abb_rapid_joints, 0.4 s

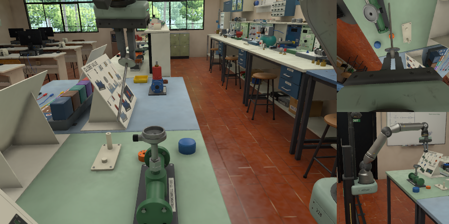R joints 28 28 27 62 -28 92 -86, 588 -172 348, -1 -27 -96, 99 -14 3, 11. Torso joints 503. Camera 499 429 428, -1 -93 -36, -100 2 -2
MoveAbsJ [27.6,28.1,27.3,62.4,-28.2,91.6,-85.5], vmax, fine, tool0;
g_MoveTo 10.7;
Set_torso [503.2];

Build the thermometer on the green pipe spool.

MoveAbsJ [27.1,15.2,30.1,80.2,-38.1,78.9,-101.8], vmax, fine, tool0;
g_MoveTo 0.4;
